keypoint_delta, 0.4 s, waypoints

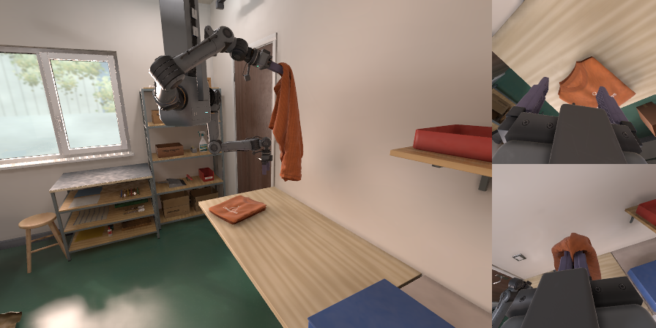R 159 -109 1145, 89 38 26, 28 0 -96, 8. L 136 519 1641, 0 100 0, -31 0 -95, 94. Base. Camera 1587, 0 27 96, 100 2 0

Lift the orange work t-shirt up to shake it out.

R499486496503491500502491509 L500500500 B500500500
